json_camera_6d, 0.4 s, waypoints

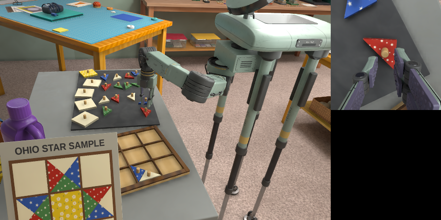R -95 -41 1316, -7 85 52, 94 24 -25, 24. Base. Camera 750, 7 -84 -53
{"arm": {"position": [-0.095, -0.041, 1.316], "rotation": [0.339, -0.474, 0.813, 0.938, 0.237, -0.253], "gripper": 0.024}, "base": [0.000, 0.000, 0.000]}

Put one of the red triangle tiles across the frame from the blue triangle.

{"arm": {"position": [-0.095, -0.043, 1.320], "rotation": [0.339, -0.481, 0.809, 0.938, 0.241, -0.250], "gripper": 0.024}, "base": [0.000, 0.000, 0.000]}
